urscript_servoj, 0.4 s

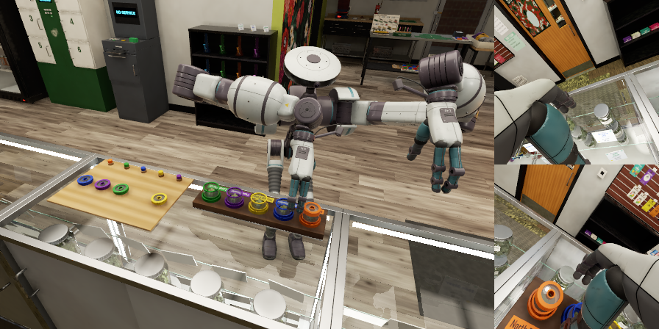R joints -16 141 70 109 80 -83 87, 765 -126 114, 2 -2 -100, 94 -34 3, 79, tips 21 8 153, 33 107 155, 9 107 155. L joints 146 39 -73 87 76 -95 46, 832 173 264, 0 0 -100, -100 0 0, 119, tips 21 14 152, 30 -130 154, 6 -130 154. Torso joints 282. Base. Camera 1462 -301 678, -84 2 -54, 1 100 2
servoj([-0.2854, 2.4621, 1.2153, 1.8993, 1.3926, -1.4432, 1.5209]) # right
rq_move(85) # right
set_thumb([0.021, 0.008, 0.153]) # right
set_index([0.033, 0.107, 0.155]) # right
set_middle([0.009, 0.107, 0.155]) # right
servoj([2.5451, 0.6748, -1.2774, 1.5133, 1.3315, -1.6561, 0.7941]) # left
rq_move(0) # left
set_thumb([0.021, 0.014, 0.152]) # left
set_index([0.030, -0.130, 0.154]) # left
set_middle([0.006, -0.130, 0.154]) # left
set_torso([0.282])
set_base([0.000, 0.000, 0.0000])

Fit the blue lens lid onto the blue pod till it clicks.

servoj([-0.2364, 2.2419, 1.1797, 2.0024, 1.3651, -1.4393, 1.4034]) # right
rq_move(79) # right
set_thumb([0.021, 0.007, 0.153]) # right
set_index([0.033, 0.109, 0.155]) # right
set_middle([0.009, 0.108, 0.155]) # right
